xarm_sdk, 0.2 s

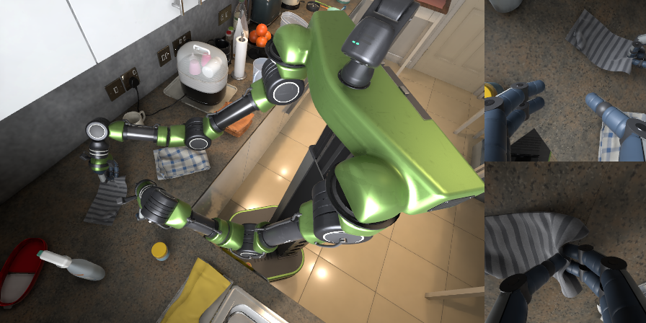R 729 -215 978, 1 0 -100, -38 -93 0, 0, tips 0 -7 145, 12 6 147, -12 6 147. L 593 -21 1082, 40 -14 -91, 13 -97 21, 50, tips 0 34 145, 12 -33 146, -12 -33 147. Base. Camera 381 358 1903, -18 -51 -84, -97 21 9
right.set_servo_cartesian([729.2, -214.6, 978.4, -179.9, -0.7, -22.2])
right.set_gripper_position(0)
right.move_thumb(0.0, -6.7, 145.0)
right.move_index(11.5, 5.8, 146.6)
right.move_middle(-11.5, 6.0, 146.8)
left.set_servo_cartesian([592.7, -21.1, 1082.3, 167.2, -21.6, 12.7])
left.set_gripper_position(334)
left.move_thumb(0.0, 33.8, 145.5)
left.move_index(11.5, -32.8, 146.3)
left.move_middle(-11.5, -32.8, 146.5)
base.move(0.0, 0.0, 0.0)

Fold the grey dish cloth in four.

right.set_servo_cartesian([735.3, -198.2, 987.3, -182.2, -1.3, -22.1])
right.move_thumb(0.0, 21.1, 126.9)
right.move_index(11.5, -17.1, 134.2)
right.move_middle(-11.5, -17.6, 134.3)
left.set_servo_cartesian([592.6, -20.9, 1082.3, 167.2, -21.6, 12.7])
left.set_gripper_position(333)
left.move_thumb(0.0, 33.9, 145.4)
left.move_index(11.5, -32.9, 146.2)
left.move_middle(-11.5, -33.2, 146.4)
base.move(-0.1, -0.1, 0.0)
